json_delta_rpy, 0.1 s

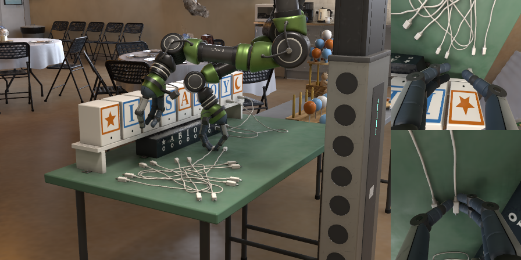R 359 56 818, 5 -7 -100, 97 24 3, 7, tips 0 -13 146, 12 10 147, -12 12 147. L 406 372 960, 25 0 -97, 0 100 0, 21, tips 0 20 145, 12 -18 146, -12 -18 146. Base. Camera -579 1659 1328, 52 -82 -24, -85 -53 -1

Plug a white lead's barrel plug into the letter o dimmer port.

{"right": {"position": {"x": 0.2, "y": -0.1, "z": 0.8}, "grip": 0.00, "thumb": {"thumb_x": 0.0, "thumb_y": 3.4, "thumb_z": -2.0}, "index": {"index_x": 0.0, "index_y": -2.3, "index_z": -1.1}, "middle": {"middle_x": 0.0, "middle_y": -2.6, "middle_z": -1.4}}, "left": {"grip": 0.17}}
